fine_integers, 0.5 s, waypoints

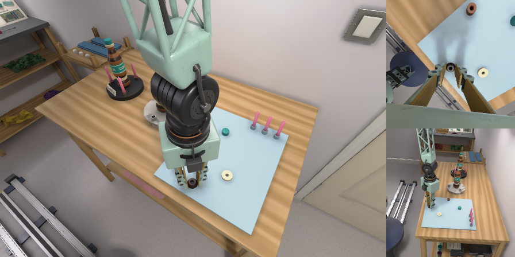R 560 -148 34, 0 0 -100, 71 -71 0, 31. Camera 365 -294 567, 53 36 -76, 53 -85 -3
56022,-14751,3426,-29025,-11998,-17,3093

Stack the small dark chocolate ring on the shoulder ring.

56029,-14752,3876,-29035,-12000,-20,2714
